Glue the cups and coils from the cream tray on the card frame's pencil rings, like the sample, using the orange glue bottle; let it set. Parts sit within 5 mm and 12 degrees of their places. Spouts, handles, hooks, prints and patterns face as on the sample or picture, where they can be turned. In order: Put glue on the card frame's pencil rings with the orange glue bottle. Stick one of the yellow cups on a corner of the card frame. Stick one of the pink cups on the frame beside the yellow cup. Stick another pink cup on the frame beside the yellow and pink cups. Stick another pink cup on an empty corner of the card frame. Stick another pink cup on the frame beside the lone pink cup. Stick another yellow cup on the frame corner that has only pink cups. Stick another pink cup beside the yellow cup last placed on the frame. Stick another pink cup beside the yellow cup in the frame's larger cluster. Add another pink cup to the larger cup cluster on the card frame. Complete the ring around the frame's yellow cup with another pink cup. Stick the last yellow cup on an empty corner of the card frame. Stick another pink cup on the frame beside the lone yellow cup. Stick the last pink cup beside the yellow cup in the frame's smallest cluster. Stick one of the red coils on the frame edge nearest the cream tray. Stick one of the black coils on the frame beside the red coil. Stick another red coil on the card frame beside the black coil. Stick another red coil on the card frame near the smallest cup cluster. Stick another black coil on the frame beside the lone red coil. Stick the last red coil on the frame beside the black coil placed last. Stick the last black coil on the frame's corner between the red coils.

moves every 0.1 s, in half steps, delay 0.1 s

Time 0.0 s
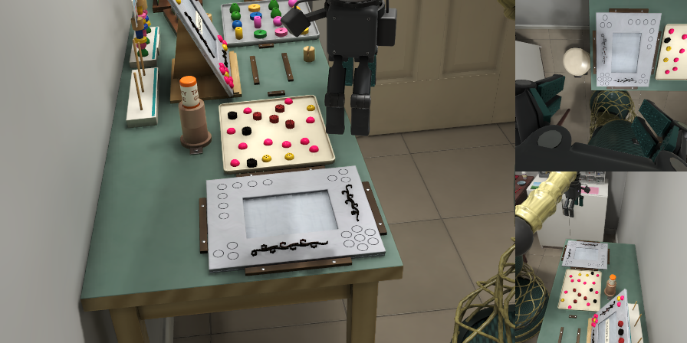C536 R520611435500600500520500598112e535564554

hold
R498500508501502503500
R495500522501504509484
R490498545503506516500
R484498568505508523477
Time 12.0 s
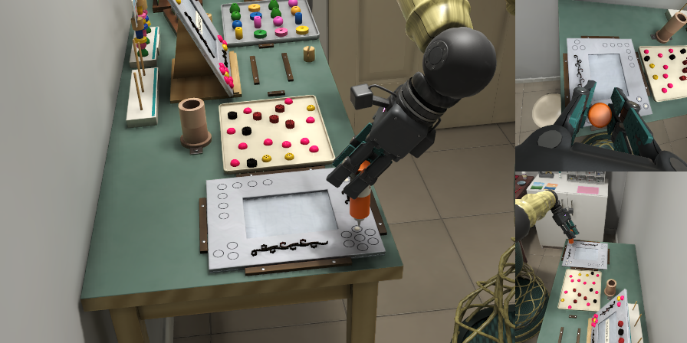C536 R522644445445582517530500595028e539557547

R520508490
R508514496
hold
hold
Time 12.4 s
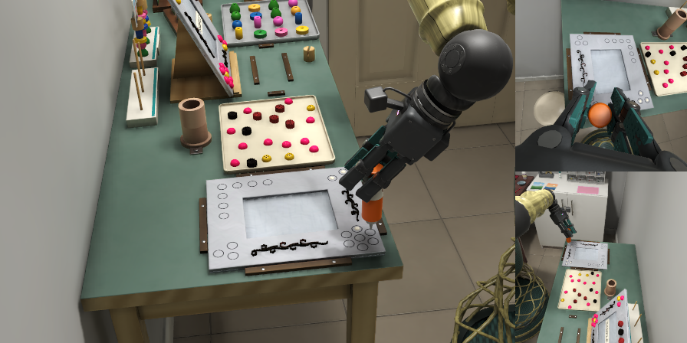C536 R525646443445582517530500595028e538557545

R502490494
R501482490
R501488479
R503500472
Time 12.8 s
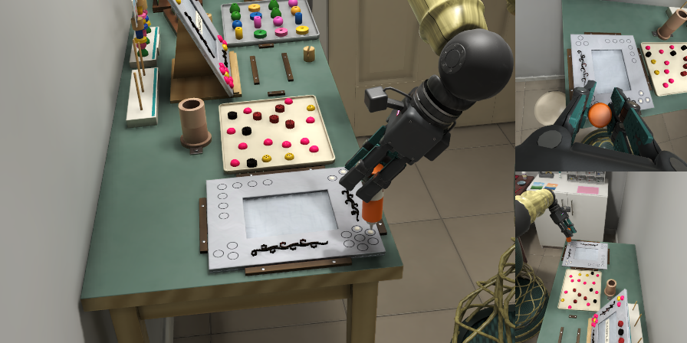C536 R525644442445582517530500595028e539556543

R503510478
R501514490
hold
hold
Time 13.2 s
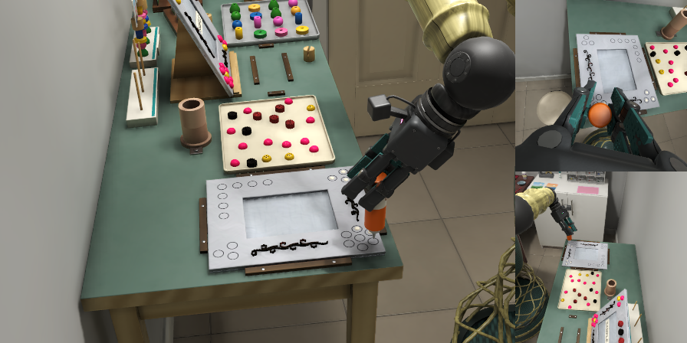C536 R525646438445582517530500595028e538556540

R497490497
R492484493
R483488488
R478498484
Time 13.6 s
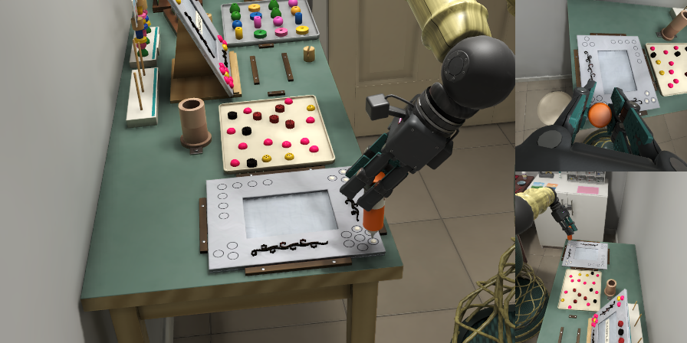C536 R524644437445582517530500595028e538556539

R483502488
hold
hold
hold
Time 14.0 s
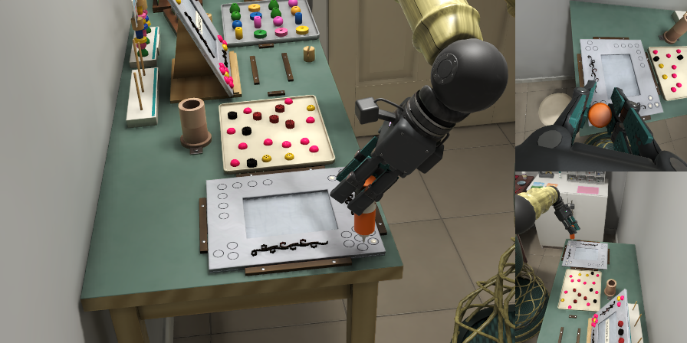C536 R521644435445582517530500595028e538557538

R499506497
R499514497
hold
hold
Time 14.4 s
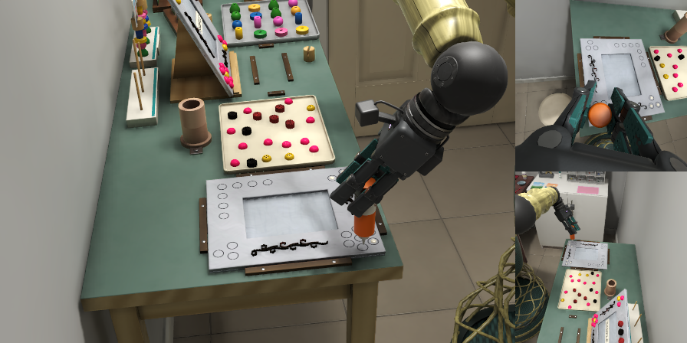C536 R521646435445582517530500595028e537558537

R501490504
R499482510
R499488521
R499498529e499504529
